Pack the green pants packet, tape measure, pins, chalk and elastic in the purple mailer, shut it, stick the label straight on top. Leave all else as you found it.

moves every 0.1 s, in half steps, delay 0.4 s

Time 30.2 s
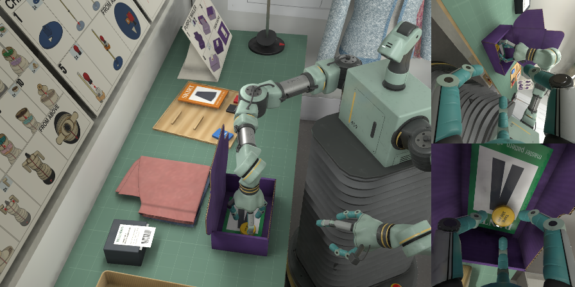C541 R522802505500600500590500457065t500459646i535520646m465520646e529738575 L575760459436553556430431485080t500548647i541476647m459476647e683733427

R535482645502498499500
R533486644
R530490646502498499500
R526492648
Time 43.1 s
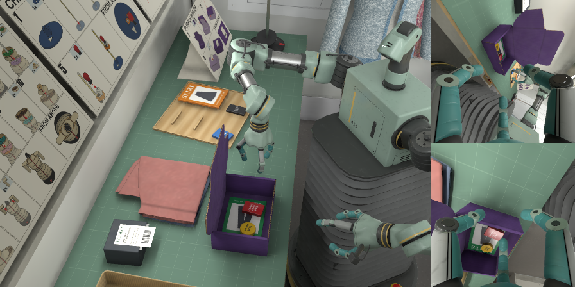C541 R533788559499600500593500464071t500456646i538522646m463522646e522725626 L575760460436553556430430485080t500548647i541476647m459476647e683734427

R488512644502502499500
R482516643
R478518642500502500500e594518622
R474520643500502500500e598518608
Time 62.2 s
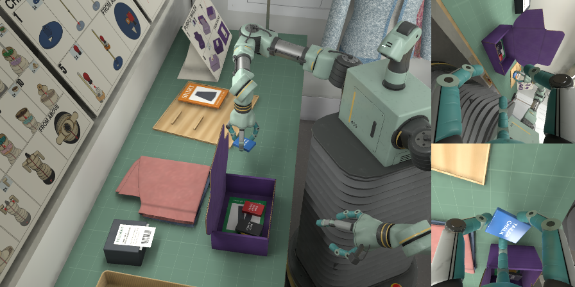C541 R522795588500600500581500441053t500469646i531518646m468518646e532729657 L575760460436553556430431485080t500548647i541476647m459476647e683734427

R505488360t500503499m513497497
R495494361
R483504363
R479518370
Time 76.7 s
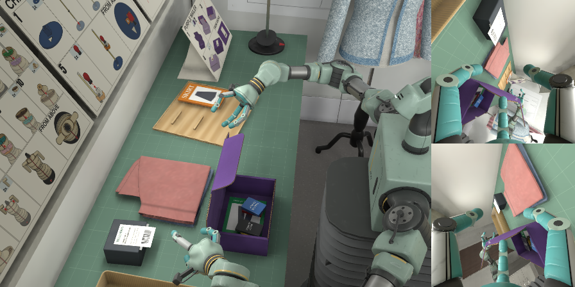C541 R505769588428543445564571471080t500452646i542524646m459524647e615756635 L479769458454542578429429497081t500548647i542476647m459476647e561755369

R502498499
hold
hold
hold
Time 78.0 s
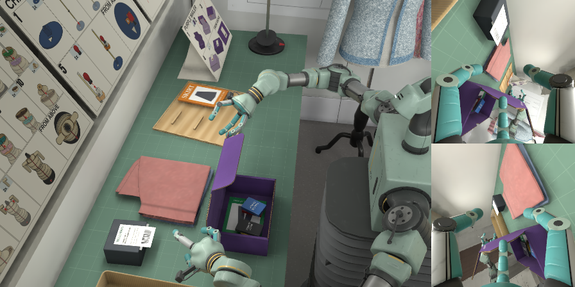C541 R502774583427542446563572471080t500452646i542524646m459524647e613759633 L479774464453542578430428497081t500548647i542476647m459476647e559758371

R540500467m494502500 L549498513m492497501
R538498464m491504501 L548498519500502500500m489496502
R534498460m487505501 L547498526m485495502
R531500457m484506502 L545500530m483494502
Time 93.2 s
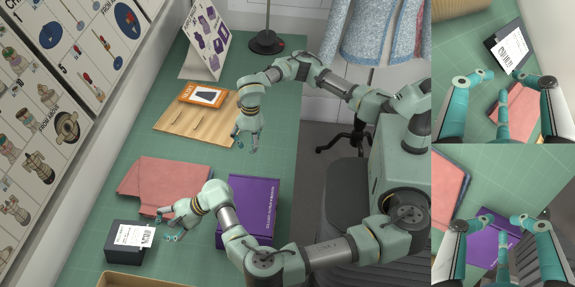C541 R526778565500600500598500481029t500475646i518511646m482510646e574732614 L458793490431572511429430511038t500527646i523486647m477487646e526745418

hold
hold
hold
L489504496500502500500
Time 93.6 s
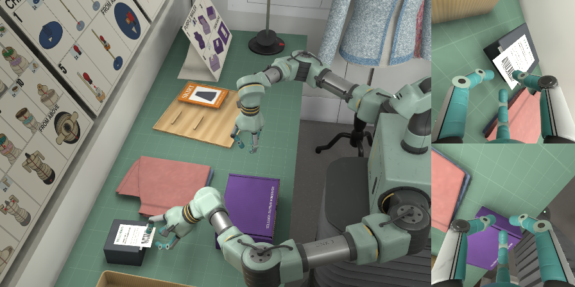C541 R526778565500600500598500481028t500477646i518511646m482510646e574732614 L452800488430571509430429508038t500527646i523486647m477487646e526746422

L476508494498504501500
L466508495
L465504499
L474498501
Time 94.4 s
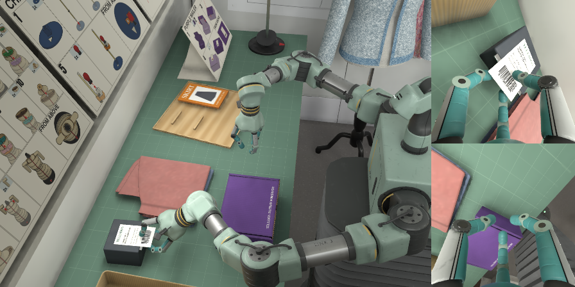C541 R526778565500600500598500481030t500477647i520512646m480511647e574732614 L445802488430571509430429510038t500527646i523486647m477487646e525748424

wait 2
L504494499t500495500i495503500m504502500
L504490499
L504486499t500495500i495503500m504502500
L503486497t500495500i495503500m504502500
L503486497t500495500i495503500m504502500
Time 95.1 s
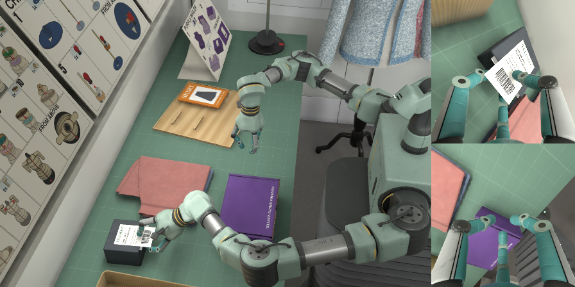C541 R526778565500600500598500481030t500477647i520512646m480511647e574732614 L444802488430571509430429510038t500527646i523486647m477487646e525748425

L504486499t500495500i495503500m504502500
L504486499t500495500i495503500m504503500
L504486499t500495500i495503500m504503500
L504486499t500495500i495503499m504503500
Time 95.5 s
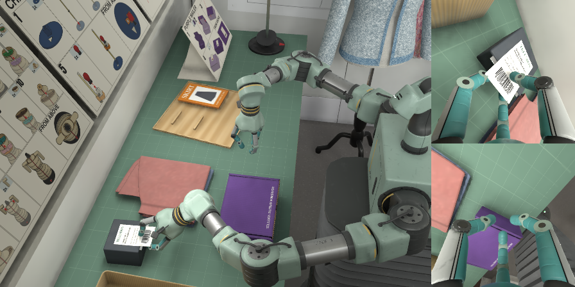C541 R526778565500600500598500481030t500477647i520512646m480511647e574732614 L444801488430571509430429510027t500521646i518490647m481489646e525747425

L504486499t500495500m504502500
L504486499t500497500i498501500m504502500
L504486499t500498499i497502499m503502499
L504486499t500495497i492504496m507504496
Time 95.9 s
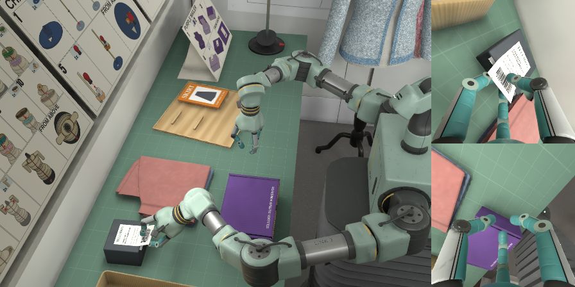C541 R526778565500600500598500481030t500477647i520512646m480511647e574732614 L445799488430571509430429510015t500515647i512493647m485492647e525746424

L504486499t500494497i490506495m508505495
L503488500i491505495
L503486500m505503497
L507464499
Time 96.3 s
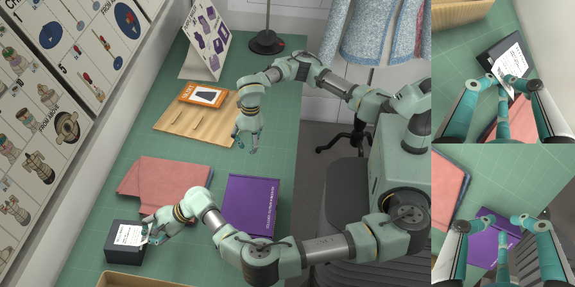C541 R526778565500600500598500481030t500477647i520512646m480511647e574732614 L445798488430571509430429510007t500510647i509495647m489494647e525745424

L511436501
L518410500
L523400501
L534402505
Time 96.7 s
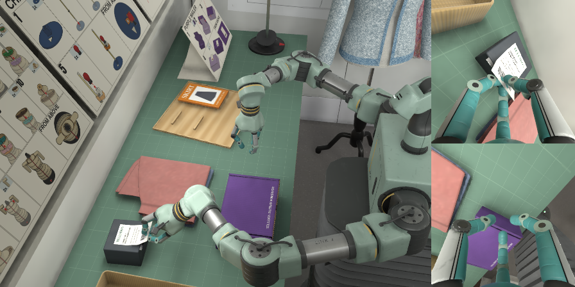C541 R526778565500600500598500481030t500477647i520512646m480511647e574732614 L445796488430571509430429510000t500509646i506496645m493496645e525744424

L549410513
L576424523500502500500
L600440535e506446500
L619460542500504500500e505452503
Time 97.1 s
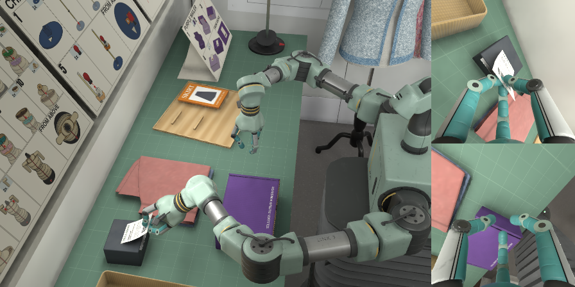C541 R526778565500600500598500481030t500477647i520512646m480511647e574732614 L447784488430571509430429510000t500509646i505496645m493496644e525737422

L627476548
L633488551499504498500
L634494553499504498500
L633494551e501454550
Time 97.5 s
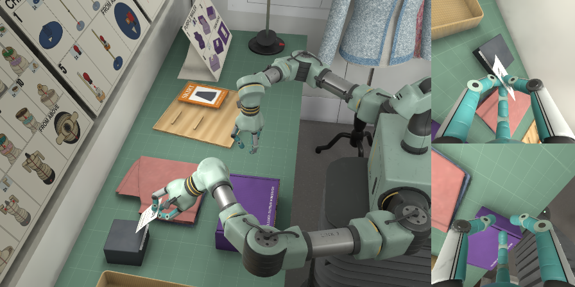C541 R526778565500600500598500481030t500477647i520512646m480511647e574732614 L457771491430570510430429510000t500509646i505496645m493496644e526728420

L634494550502504499500e505446560
L633494548e506444564
L634494550502504499500e512440580
L631494550e513444587
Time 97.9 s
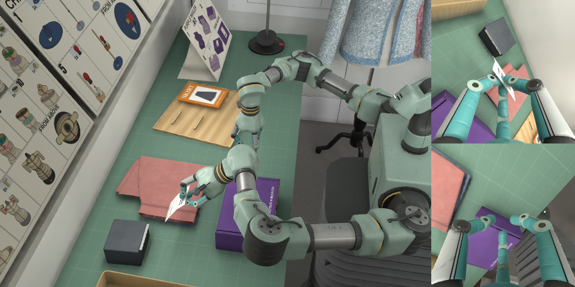C541 R526778565500600500598500481030t500477647i520512646m480511647e574732614 L478769500430570511431429512000t500509646i505496645m493496644e527721423

L626494546499504498500
L608496538
L585496530
L553496518
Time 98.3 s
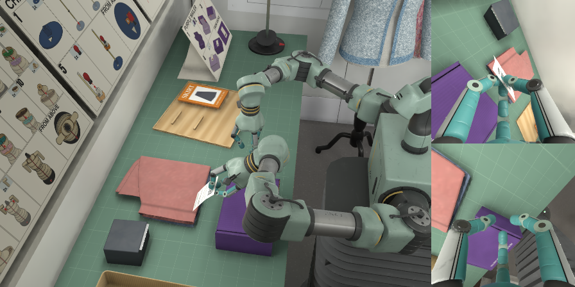C541 R526778565500600500598500481030t500477647i520512646m480511647e574732614 L499768508430570513431429512000t500509646i505496645m493496644e528711433

L528496507
hold
hold
hold
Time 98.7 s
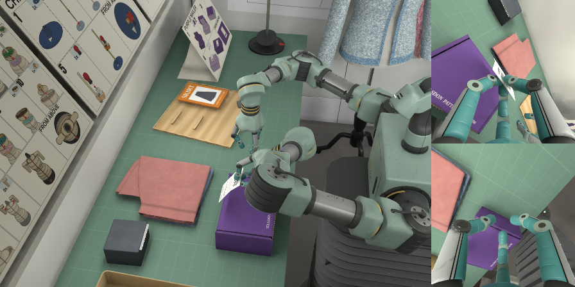C541 R526778565500600500598500481030t500477647i520512646m480511647e574732614 L517768516431571514431429514000t500509646i505496645m493496644e530704447

L517520498e502500514
R502498493 L531544496e504502531
R497504466 L543562494e508498546
R489510430 L543566494e507508550
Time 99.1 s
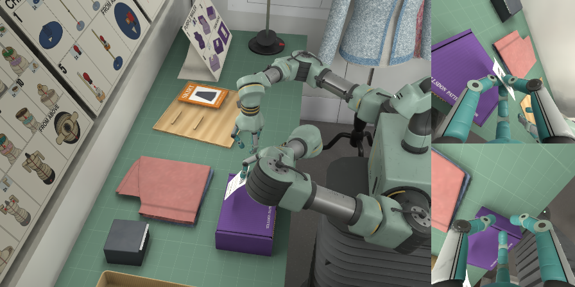C541 R526779565500600500598500481030t500477647i520512646m480511647e574732614 L521767517431571513430429514000t500509646i505496645m493496644e531703450

R480518392 L537560494e504516547
R476522372 L533554492e503516543
R475524365 L530548492e504512541
R479526370 L529544493e506514540
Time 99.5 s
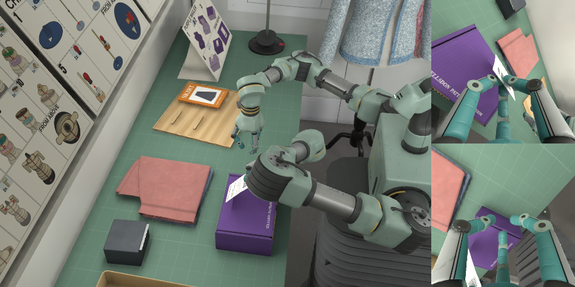C541 R526779564500600500598500481030t500477647i520512646m480511647e574732614 L523771517431571514430430514000t500509646i505496645m493496644e531703454

R484524381 L526542493
R487524394 L523540493
R489526403 L520540493
R492528412 L516536494
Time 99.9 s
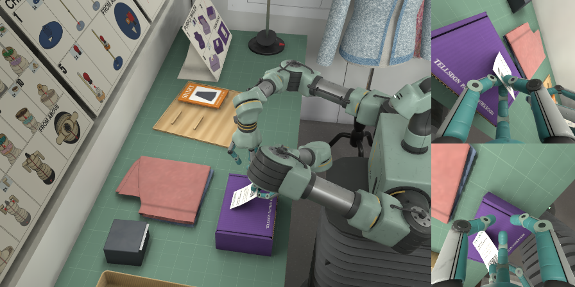C541 R523782548500600500598500481030t500477647i520512646m480511647e563735601 L529782516431571514431429514000t500509646i505496645m493496644e532704462

R492532430 L512526495
R497534452
R499538474e493540477
R501536489e498538489
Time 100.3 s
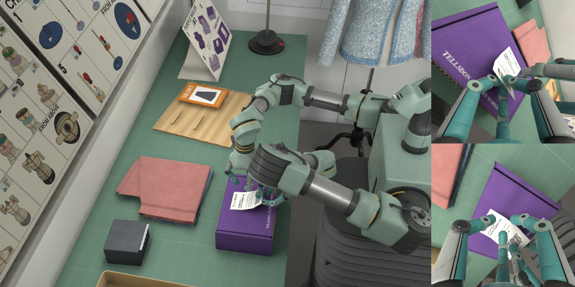C541 R520787527500600500598500481030t500477647i520512646m480511647e554738587 L533790515431571514431429514000t500509646i505496645m493496644e533708468

R502526496
hold
hold
hold
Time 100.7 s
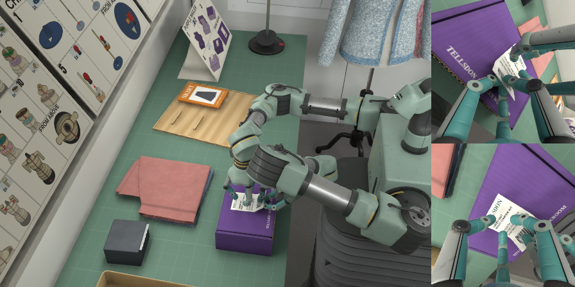C541 R519793518500600500598500481030t500477647i520512646m480511647e551742580 L535793515431571514430429514000t500509646i505496645m493496644e533710470

Ri500500501m499501501
hold
L502496499501500502500t500497499i497502498m502501499
L502494499t500499500i499500500m501500500
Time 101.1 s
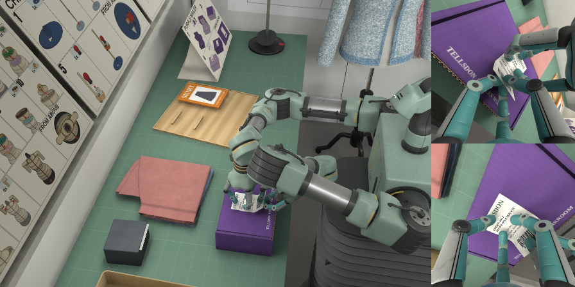C541 R518795518500600500598500481030t500477647i520512646m481511646e551745579 L535793515431571513430430514000t500509646i505496645m493496644e532710470

Ri501499501 Lt500502500i501499500m499499500
Rm498501501 Lt500503500i503499500m498499500
L503496497t500504500i504498500m496499500
Lt500508500i510495500m492496500
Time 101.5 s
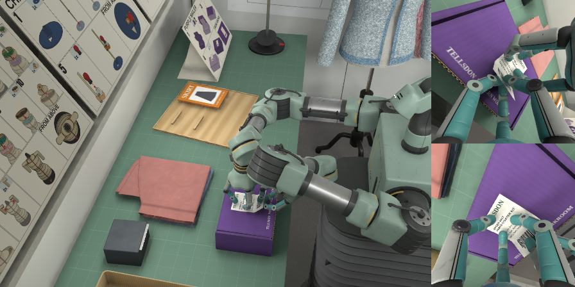C541 R518795518500600500598500481030t500477647i520512646m481511646e551745579 L534793515431571514430430514000t500509646i505496645m493496645e532710470

Lt500507500i512495500m490495501
Li514495501m490495501
Ri502500501 Lt500503500i506498501m490496501
Li501500501m490497502
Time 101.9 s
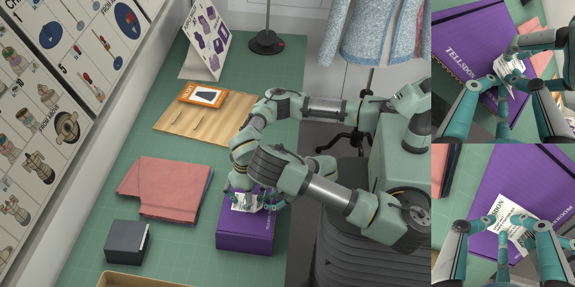C541 R518795518500600500598500481030t500477647i519512646m481511646e551745579 L534793515431571514431429514004t500511646i506495646m491494645e532710470

Rm498501501
L503494503i498501500m494499502
Lm504502500
L502494499m506503500
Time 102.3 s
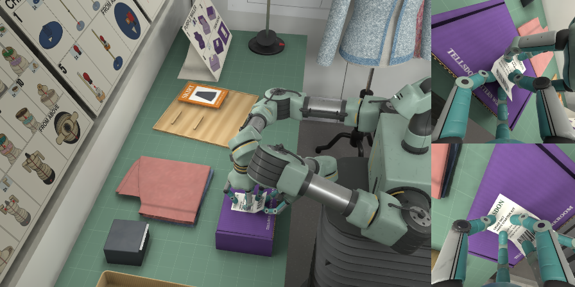C541 R518796517500600500598500481030t500477646i520511647m480511647e551745579 L534793514430571514431429514024t500519646i519489646m484489645e532710470

L506494498
L513494497
L523494496
L533496492
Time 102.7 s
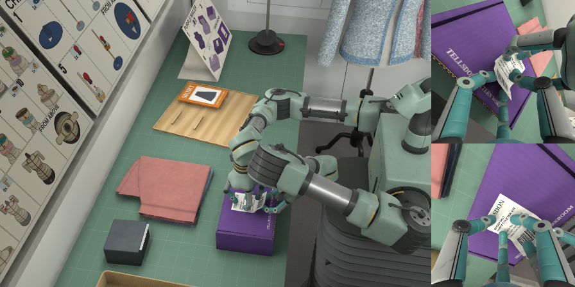C541 R518796517500600500598500481030t500477646i520511647m480512647e551745579 L535793515430570514431429514029t500520646i518490646m477487647e533710470

L537492491498500494500
Rt500499501m499500500 L536484492495500483500
L516472478493500471500
Ri502500500 L481460451494500463500
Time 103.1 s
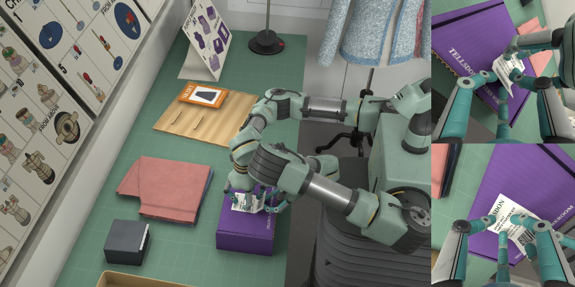C541 R518796517500600500598500481030t500477646i520512647m480512647e551745579 L536792514430570514431429514024t500520646i517490646m482490647e533709471

R503496500m501500500 L452452415491500460500
R503486500 L440448383493500458500
R514472498i500500499 L449448361491500460500
R536456492t500499500i499500500 L469446346493500461500e534490257
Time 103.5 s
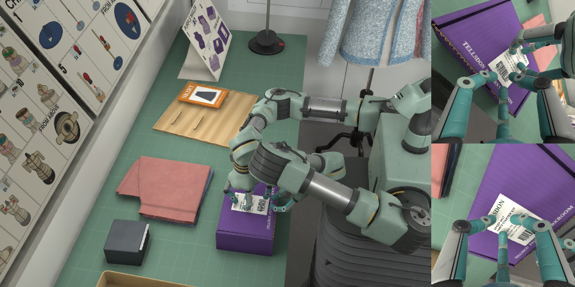C541 R519796517500600500598500481030t500477647i520511647m479512647e551745579 L541790513436576512426434515024t500520646i517490646m482490647e533709469

R559458488 L490450349492500464500e552492287
R573474486t500500499i499500500 L503456367494500468500e560496322
R569500487 L509468404496500477500e548502378
R549524492t500501500 L506482447498500486500e531502435
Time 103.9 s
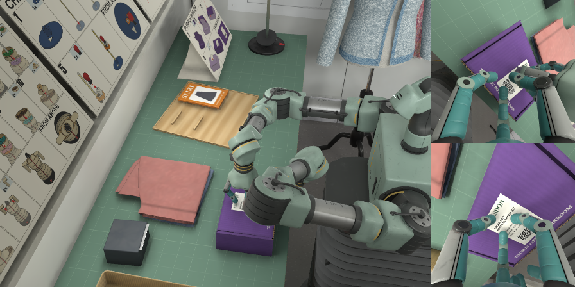C541 R519794517500600500598500481031t500477647i521511647m480512647e551744579 L534783497455589509413454517024t500520646i517490646m482490647e529707434

R527534497 Le512502474
R511536501
R506526500
R503514500
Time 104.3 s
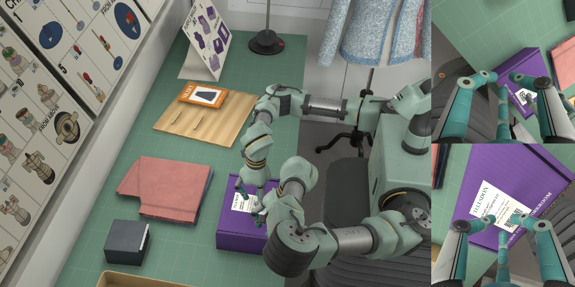C541 R529790515500600500598500481031t500476646i520511647m480512647e551743581 L533776474472596506406471519024t500520646i517490646m482490647e538706403

hold
hold
hold
Rt500499500
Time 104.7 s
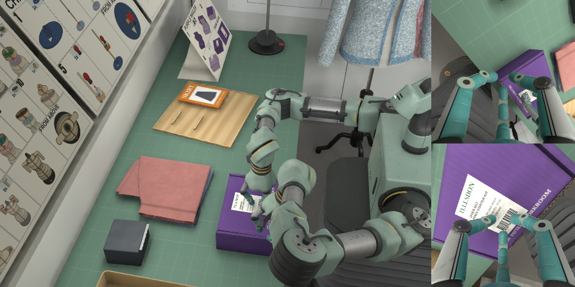C541 R532795515500600500598500481030t500477647i520511646m480512647e552747581 L533776471475597506405474519024t500520646i517490646m482490647e540706400

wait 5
L501498502
hold
hold
R503468503t500489500i507504500m493504500
R505436509t500480500i513508500m487507500
R510402526t500483500
R518392548t500493500
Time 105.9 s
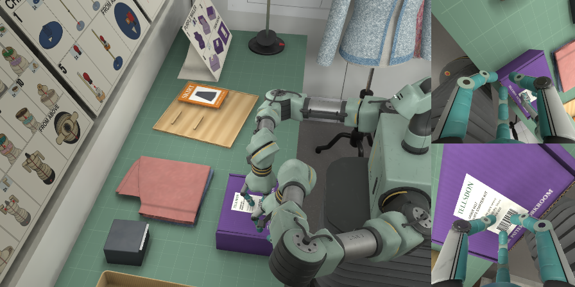C541 R532796515500600500598500481030t500477646i520511646m480512647e552748581 L533776471474597506405474519024t500520646i517490646m482490647e540706400

R526396575t500501500i503502500
R531408596
R534416606t500502500
R534424606
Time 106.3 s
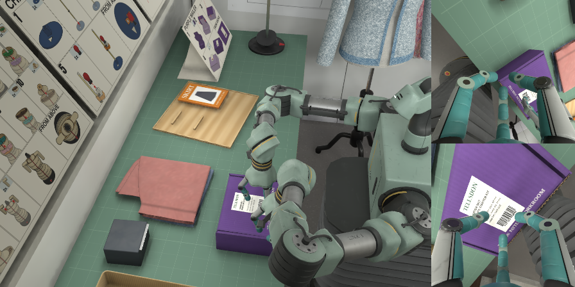C541 R532791515500600500598500481051t500463647i528516647m472516647e552742582 L533776471475597506405474519024t500520646i517490646m482490647e540706400

R531434593
R525446574e546470555
R517466546
R508480525
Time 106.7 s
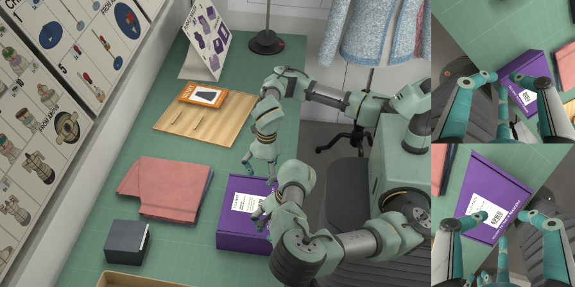C541 R536773529500600500598500481060t500461647i533519647m467519647e558731594 L533776471474597506405474519024t500520646i517490646m482490647e540706400

hold
R503496503
hold
hold
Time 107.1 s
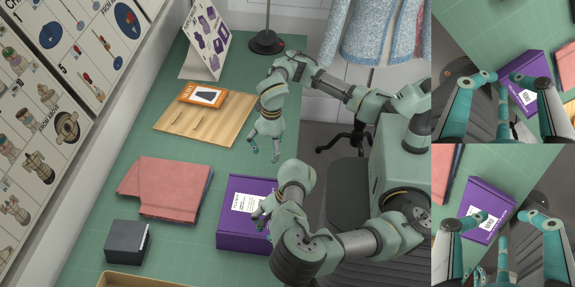C541 R540764543500600499598500481060t500462647i533519647m467519647e566725604 L533776472474597506405474519024t500520646i517490646m482490647e540706400

hold
hold
hold
hold
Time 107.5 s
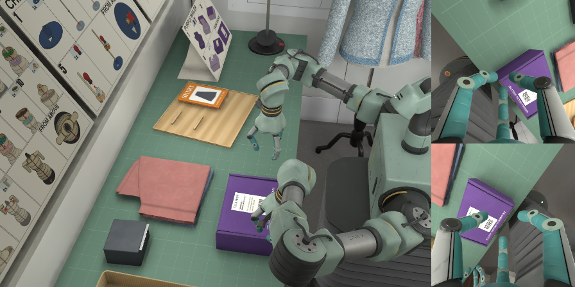C541 R540763544500600500598500481060t500462647i533519647m467519647e567725605 L533776471475597506405474519024t500520646i517490646m482490647e540706400

hold
hold
hold
hold
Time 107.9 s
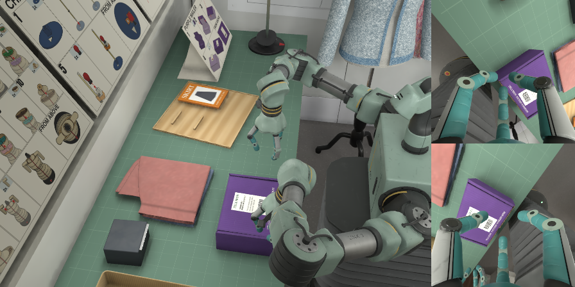C541 R540763544500600500598500481060t500462647i533519647m467519647e567725605 L533776471474597506405474519024t500520646i517490646m482490647e540706400

hold
hold
hold
hold
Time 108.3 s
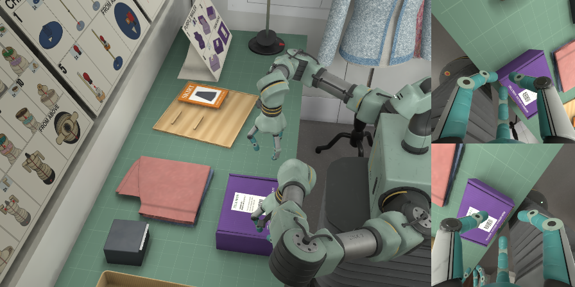C541 R540763544500600500598500481060t500462647i533519647m467519647e567725605 L533776471474597506405474519024t500520646i517490646m482490647e540706400

done
